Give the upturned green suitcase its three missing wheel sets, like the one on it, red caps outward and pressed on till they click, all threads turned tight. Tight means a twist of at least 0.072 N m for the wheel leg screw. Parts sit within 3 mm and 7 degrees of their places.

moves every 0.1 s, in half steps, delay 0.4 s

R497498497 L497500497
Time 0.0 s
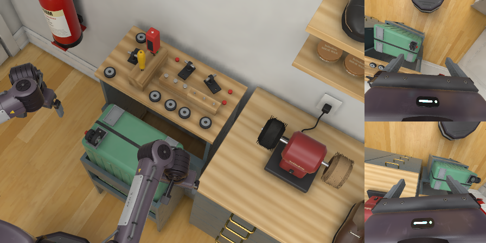C566 R507835344500600500404500527110e471768277 L399825406500600500404500527110e345767348

hold
R503500494
R509504487503496500500
R515506478506494500500
R520510472507494501500
R525518466509490502500
R528526463509486502500
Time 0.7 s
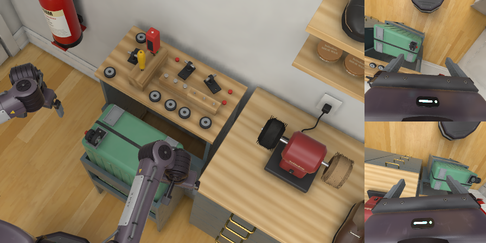C566 R508836343500600501403499526110e471768276 L399825406500600500404500527110e345767348

R527534462509484502500e528538461
R525544464510482504500e534548457
R521556468513478504500e532554456
R514564475513472504500e532560459
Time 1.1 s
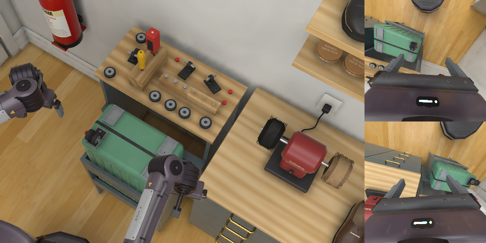C566 R514840336498600507402496518110e475773268 L400825406500600500404500527110e345767348

R504572484513468504500e534566466
R494580497514464502500e534574472
R484584512517458502500e535580480 L496500499
R472584528518454501500e535582491
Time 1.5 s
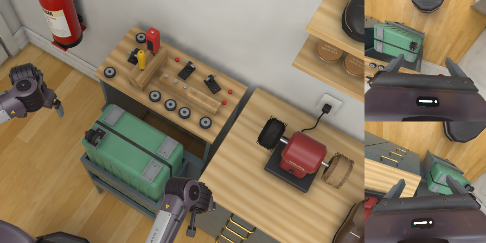C566 R519852330492599515400492500110e481785257 L400825406500600500404500527110e345767348

R459582544518450498500e536584506
R447576560520444496500e536586520
R437566572520442493500e534582531
R427554580521440489500e529570543
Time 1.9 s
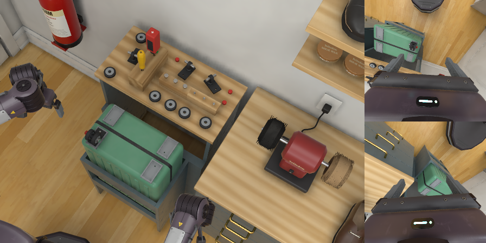C566 R517871332484596524405492468110e489802252 L400825406500600500404500527110e345767348

R422542586522438488500e526560551
R417530587522438485500e524552560
R417520584522438482500
R417510581522440479500e516536566
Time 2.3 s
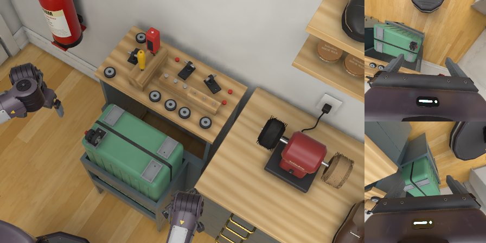C566 R504886348477593529429504430110e496819257 L400825406500600500404500527110e345767349

R418500574520444478500e511520567 Le503500506
R424492568520446478500e508510565
R430488561520448475500e507502563
R437488551517454475500e502498557
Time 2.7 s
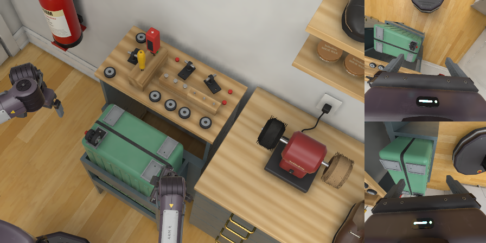C566 R486892367474591532471524408110e500829271 L400825406500600500404500527110e345766349

R445486542515460478500e499494551
R453486533513464480500e499492545
R462486527511470483500e499490540
R470488521508478486500e497490530
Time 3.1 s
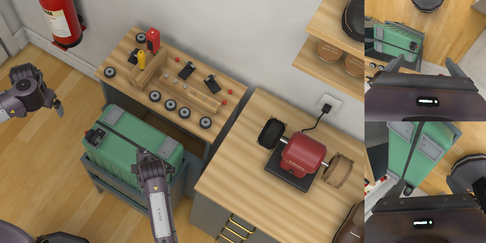C566 R471890381477591535514539409110e501829284 L399825406500600500404500527110e345767349

R478490515507484487500e497490524
R485494508504490493500
R492496503503496497500
hold
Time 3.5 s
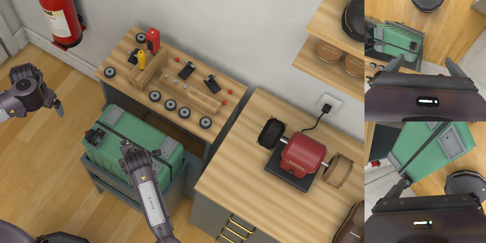C566 R462888388481591538540542418110e500827292 L399825406500600500404500527110e345767349

hold
hold
hold
hold
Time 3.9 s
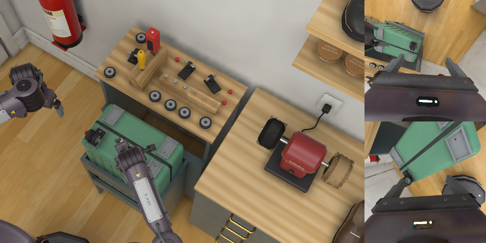C566 R460887389483591539545542421110e500826294 L400825406500600500404500527110e345767348

R496496496
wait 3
R499494499 L497494497e503498503
R499480499e499482504 L497482497e503484503
R499464499e499466504 L496466499e504470501
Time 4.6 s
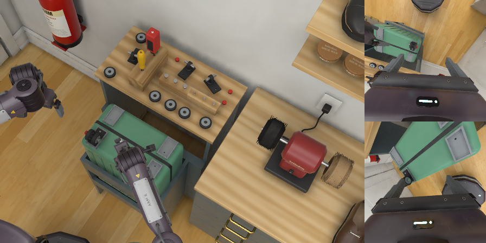C566 R460887389483591539545542421110e500826294 L400825406500600500404500527110e345767348

R497452497e500458506 L494454497e510464498
R496446499e499456507 L496448496e514462494
R496450499e499458507 L497452497e513462495
R499458499e499460504 L499458499e509464502
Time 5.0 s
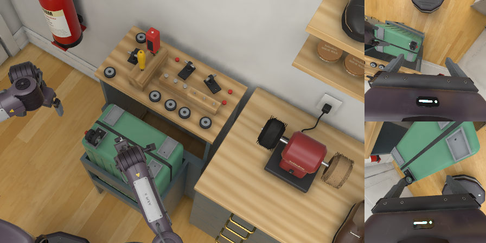C566 R460883389483591539545542421110e500822294 L400821406500600500404500527110e345763348

R499466499e499460504 L497466497e502464510
R499476499e500468503 L497478497e496472513
Le500490508
hold
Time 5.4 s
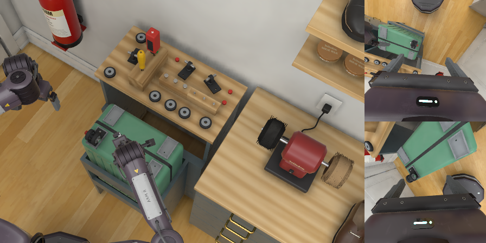C566 R460872389483591539545542421110e500813294 L400810406500600500404500527110e346753347

hold
L497498497
hold
B501500498
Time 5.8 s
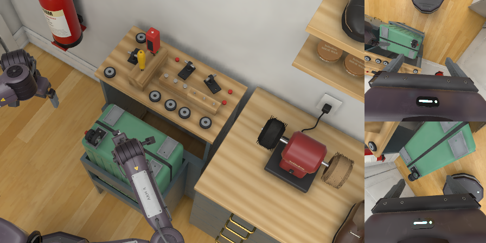C566 R460870389483591539545542421110e500808294 L399808406500600500404500527110e345749349

B505499491
B511499480
B517498468
B522497457
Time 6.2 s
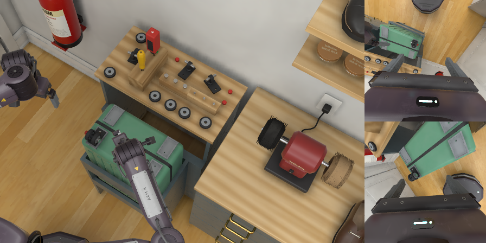C566 R461869389483591539545542421110e500808294 L400808406500600500404500527110e345749349

B527496448
B531495441
B534495434
B536494429
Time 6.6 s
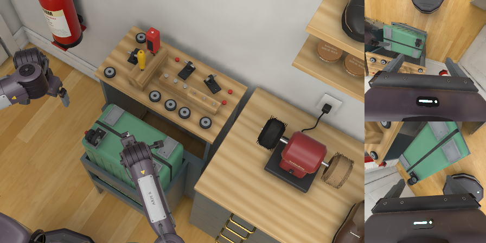C566 R473869386487591540537542417110e503809288 L414808409500600500407500536110e355749357

B538493425
B540493423
B540493423
B538493425
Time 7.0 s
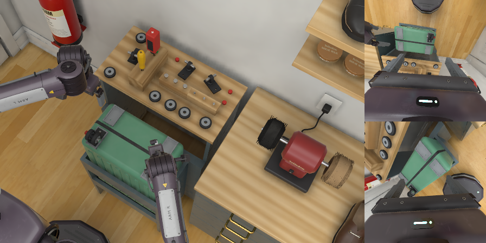C566 R498869377495591542520542412110e508809274 L445808410500600500416500554110e376749371

B536494428
B534495433
B531495440
B527496448
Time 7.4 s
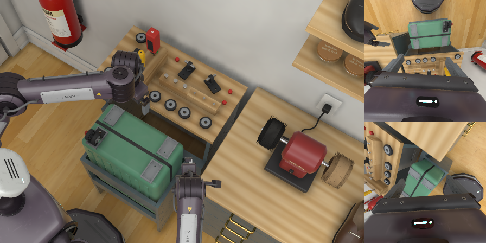C566 R525869359505591542499542409110e511808256 L481808404499600500431500572110e405749382

B522497458
B517498468
B511499478
B505500489
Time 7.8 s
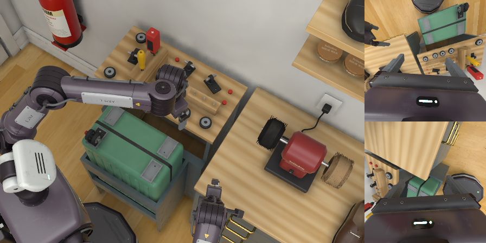C566 R543869340512591541482542411110e510808242 L508808392499600500445500584110e429749385

hold
hold
hold
hold
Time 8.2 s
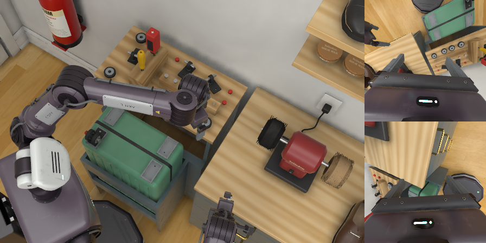C566 R549869332515591540475542413110e509808237 L518808387499600500452500588110e438749386

hold
hold
hold
hold
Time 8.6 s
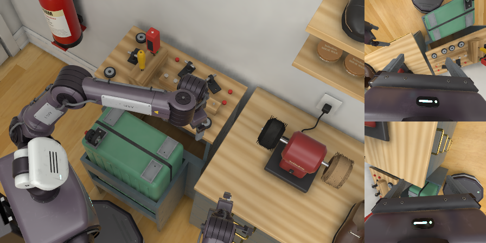C566 R548869332515591540476542413110e509808237 L517808387500600500452500587110e439749386

hold
L499508513501512499460
L505522527503526497460
L512540549505546494460
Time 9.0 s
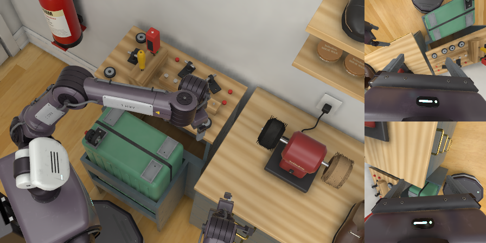C566 R549869332515591540476542413110e509808237 L518808387500600500452500587110e438749386

L519552569508566491500
L521562581511580491460
L522566585514586491461e508526565
L526568587515588492500e517540570
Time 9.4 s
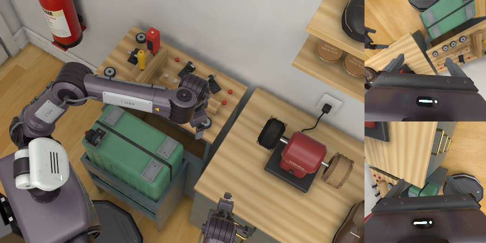C566 R549869332515590540476542413110e509808237 L520812393502600502470498595098e438749392

L527568589520588493500e518546566
L527568589521588495500e517550562
L525568588524586498500e515554560
L524568590527586497500e515556557
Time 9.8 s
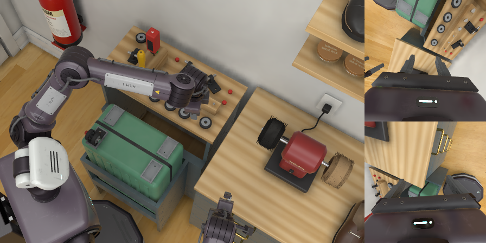C566 R548869332515591540476542413110e509808237 L525827411511599507533489594044e439754406

L524568590528586499500e514562553
L525568588530584500500e513566548
L527568589533584500500e513566542
L527568589536584503500e513570536
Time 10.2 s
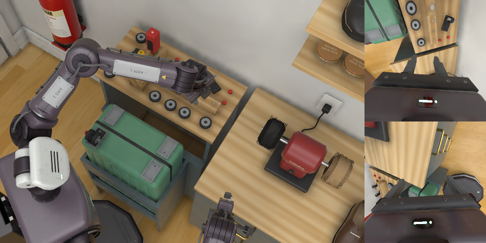C566 R549869332515591540476542413110e509808237 L532843431521597514583475550045e441765420

L525566588537582504500e515574530
L525566588538580505500e515574525
L524566587540578507500e516576518
L520564578537570507500e519574509
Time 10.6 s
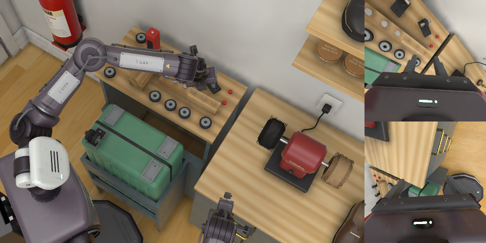C566 R549869332515591540476542413110e509809237 L538858450530593520595473483045e443779430

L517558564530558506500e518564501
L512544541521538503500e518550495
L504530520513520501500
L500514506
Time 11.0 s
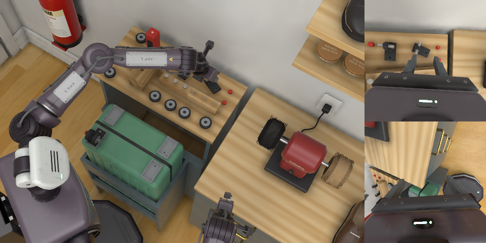C566 R549869332515591540476542413110e509809237 L544873468538589526569491429045e445794434

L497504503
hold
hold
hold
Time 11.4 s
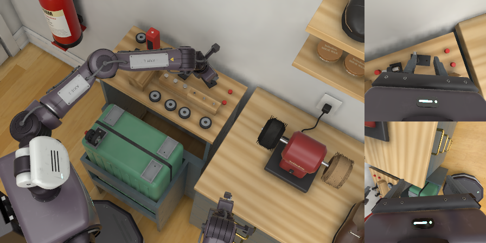C566 R549869332515591540476542413110e509809237 L546881475541587527555500416045e447801435

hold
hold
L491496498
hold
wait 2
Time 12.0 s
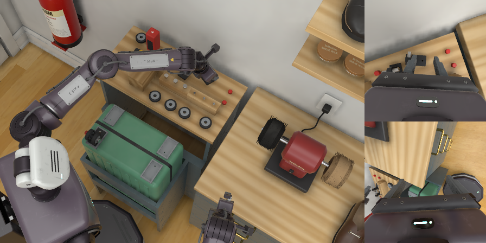C566 R549869332515591540476542413110e509809237 L546881475542587528555500416045e447801434

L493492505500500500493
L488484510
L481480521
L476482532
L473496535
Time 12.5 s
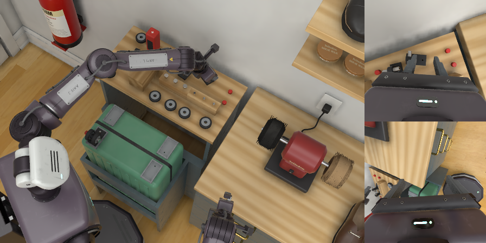C566 R549869332515591540476542413110e509809237 L546881474542587527555500416045e446800435

L475510534
L481518523500502500500
L486516515
L490508507
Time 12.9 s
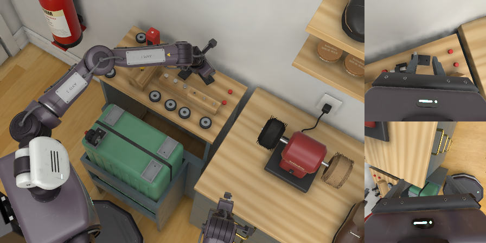C566 R548869332515591540476542413110e509809237 L542877480542587528555500416038e443799438

hold
hold
hold
L497506497
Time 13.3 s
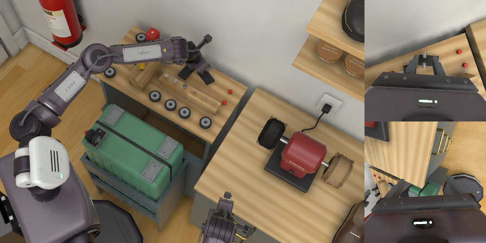C566 R549869332515591540476542413110e509809237 L539881485542587527554500416038e441800439

L499518499
L500528497
L500532497
L499528499
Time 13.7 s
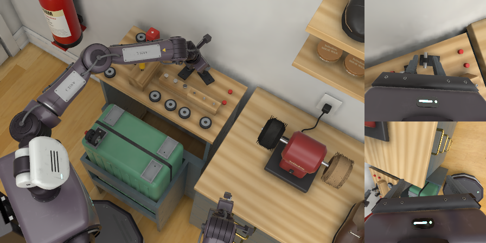C566 R548869332515591540476542413110e509809237 L539881485542587527554500416038e441801439

L496522499499500499463
L496510499
hold
hold
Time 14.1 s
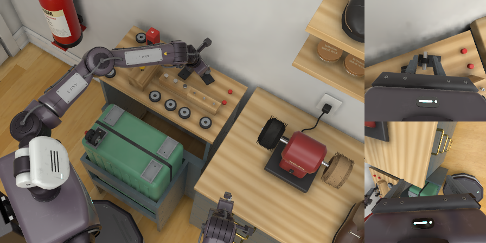C566 R549869332515591540476542413110e509809237 L540888485542587527554500416038e443805438

hold
hold
hold
L497490500
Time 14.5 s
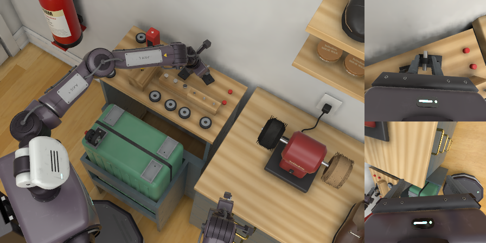C566 R548869332515591540476542413110e509809237 L540890485542587527554499416024e443806439

L496478499500498500500
L490458488499492501500
L480442471496486502500
L468432449489474503500
L457432428485464508500
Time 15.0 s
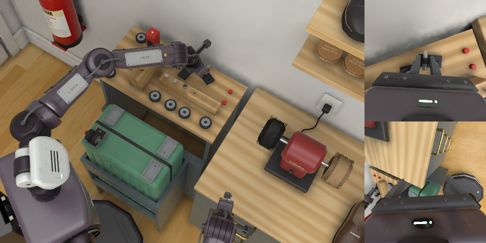C566 R549869332515591540476542413110e509809237 L540888485542587527555500416023e443805439

L449436413483456509500
L445444406483450509500
L445454406486448509500
L445464406489448509500e514462475
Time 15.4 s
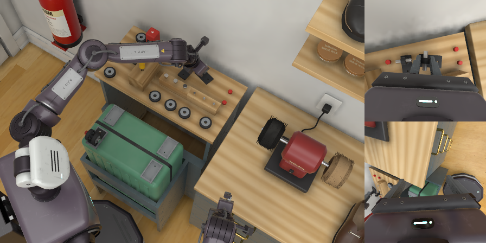C566 R548869332515591540476542413110e509809237 L534874474535590528569496428023e438795441

L443476405489448509500e521452465
L443486405491446510500e524454459
L442498403493446510500e529456453
L443506405498446509500e530460449
